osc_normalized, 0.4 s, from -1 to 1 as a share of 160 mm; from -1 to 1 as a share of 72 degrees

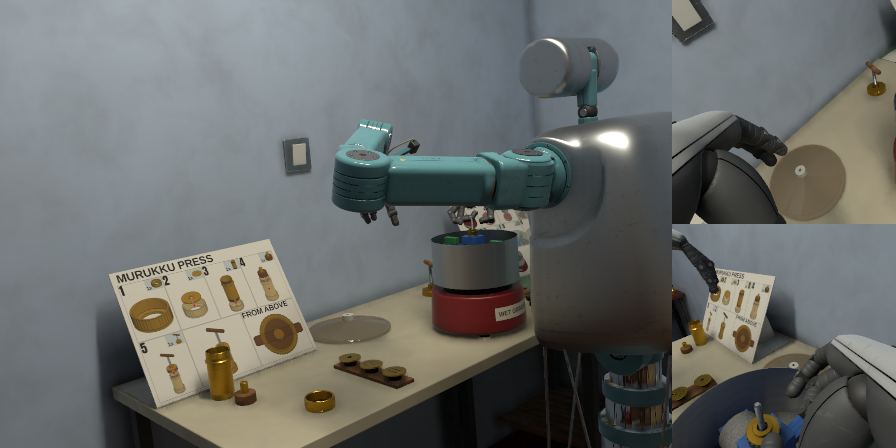R 435 -60 252, -33 63 -70, 90 44 -2, 24, tips 17 20 107, 16 74 108, 6 44 74. L 466 215 313, -6 -24 -97, -97 24 0, 93, tips 15 6 124, 24 -103 125, 7 -102 125. Base. Camera -635 1283 528, 76 -64 -14, -65 -75 -10

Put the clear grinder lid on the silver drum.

[0.369, -0.428, 0.184, -0.162, -0.085, 0.000, 0.50, 0.000, 0.000, 0.000, 0.000, 0.000, 0.000, 0.000, 0.000, 0.000, 0.402, -0.053, -0.352, 0.062, -0.016, 0.058, -0.13, 0.000, -0.102, 0.002, 0.001, 0.095, 0.002, 0.000, 0.087, 0.000, 0.000, 0.000, 0.000]
